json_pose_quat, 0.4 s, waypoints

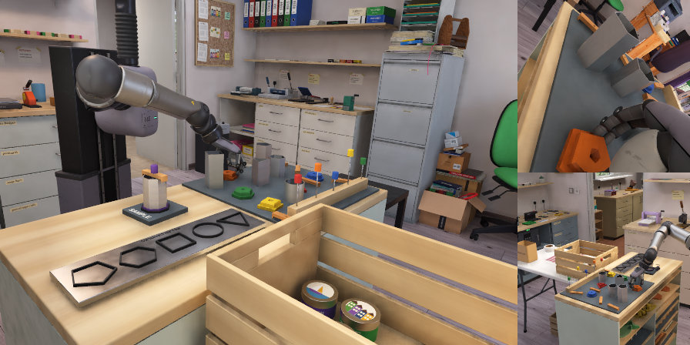R 422 -44 28, 0 0 -100, 84 55 0, 40, tips 13 11 105, 20 64 105, 5 64 105, -8 34 56. Base. Camera 810 -1016 340, -28 92 -28, 95 30 5
{"arm": {"position": [0.422, -0.044, 0.028], "rotation": [0.000, -0.476, -0.880, -0.001], "gripper": 0.040, "thumb": [0.013, 0.011, 0.105], "index": [0.020, 0.064, 0.105], "middle": [0.005, 0.064, 0.105], "ring": [-0.008, 0.034, 0.056]}, "base": [0.000, 0.000, 0.000]}

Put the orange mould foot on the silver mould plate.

{"arm": {"position": [0.421, -0.044, 0.032], "rotation": [0.001, -0.476, -0.880, -0.001], "gripper": 0.022, "thumb": [0.014, 0.031, 0.101], "index": [0.019, 0.055, 0.104], "middle": [0.005, 0.055, 0.102], "ring": [-0.008, 0.034, 0.054]}}
